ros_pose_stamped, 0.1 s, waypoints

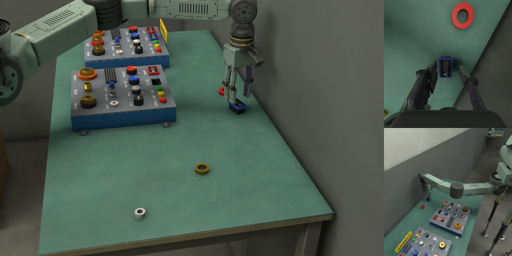R 861 -34 55, 1 0 -100, 100 1 1, 46. Base. Camera 148 -992 664, 43 74 -52, 87 -50 1
pose: {position: {x: 0.8609, y: -0.0341, z: 0.0550}, orientation: {x: 0.703, y: 0.711, z: 0.005, w: 0.002}}
gripper: {position: 0.0461}
base: {forward: 0.0000, left: 0.0000, turn_left: 0.000}

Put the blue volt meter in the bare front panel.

pose: {position: {x: 0.8569, y: -0.0370, z: 0.0467}, orientation: {x: 0.703, y: 0.711, z: 0.005, w: 0.002}}
base: {forward: 0.0008, left: -0.0002, turn_left: 0.000}
